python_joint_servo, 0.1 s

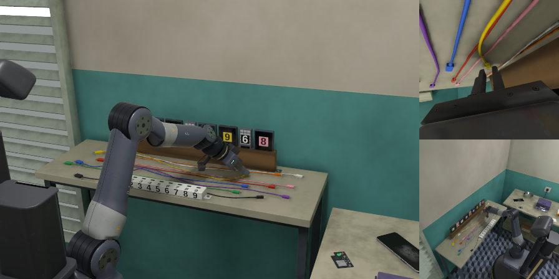R joints 18 33 78 -35 33 -130, 626 -255 875, 50 -49 -71, 70 72 0, 16. Torso joints 305. Base. Camera -868 -686 1639, 87 32 -38, 34 -94 -2
arm.servo_j([0.311, 0.575, 1.357, -0.612, 0.574, -2.273])
arm.gripper.move(0.016)
torso.move(0.305)
base.move(0.000, 0.000, 0.000)

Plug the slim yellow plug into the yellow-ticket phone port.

arm.servo_j([0.311, 0.580, 1.365, -0.624, 0.564, -2.259])
